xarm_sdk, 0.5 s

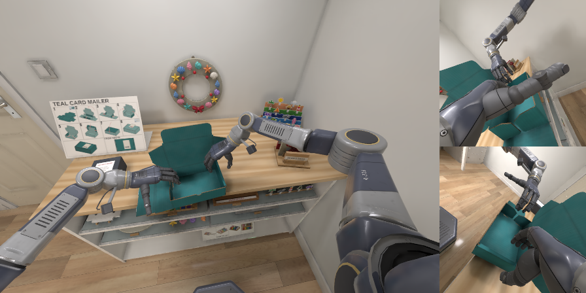R 541 -79 918, 0 2 -100, -7 100 2, 66, tips 15 6 125, 21 87 126, 4 88 126, -13 87 121, -27 90 109. L 479 136 910, 11 -43 -90, -22 87 -45, 57, tips 123 -19 41, 22 -94 125, 9 -88 127, -13 -91 122, -31 -87 110. Base. Camera 117 -14 1430, 73 -11 -67, -15 -99 0
right.set_servo_cartesian([541.3, -79.2, 918.5, 179.1, -0.1, -175.9])
right.set_gripper_position(583)
right.move_thumb(15.0, 6.4, 124.5)
right.move_index(20.6, 86.9, 125.8)
right.move_middle(4.2, 87.6, 125.7)
right.move_ring(-12.6, 87.5, 121.4)
right.move_little(-27.3, 89.7, 108.9)
left.set_servo_cartesian([479.0, 136.0, 910.4, -153.5, 0.1, -165.9])
left.set_gripper_position(505)
left.move_thumb(123.3, -19.0, 41.3)
left.move_index(21.7, -94.0, 125.3)
left.move_middle(9.3, -88.1, 126.6)
left.move_ring(-12.7, -91.1, 121.8)
left.move_little(-31.1, -87.4, 109.6)
base.move(0.0, 0.0, 0.0)

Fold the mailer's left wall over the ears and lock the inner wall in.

right.set_servo_cartesian([541.2, -16.5, 877.1, 177.5, 0.0, -182.3])
right.set_gripper_position(585)
right.move_thumb(15.1, 6.2, 124.5)
right.move_index(20.5, 87.2, 125.8)
right.move_middle(4.2, 87.8, 125.7)
right.move_ring(-12.5, 87.7, 121.4)
right.move_little(-27.3, 89.9, 109.5)
left.set_servo_cartesian([397.6, 219.8, 909.0, -156.8, 0.2, -151.5])
left.set_gripper_position(503)
left.move_thumb(123.5, -19.0, 41.3)
left.move_index(21.1, -95.1, 125.0)
left.move_middle(10.6, -86.9, 126.4)
left.move_ring(-12.0, -91.0, 121.5)
left.move_little(-31.2, -88.8, 109.1)
base.move(0.0, 0.1, 0.0)
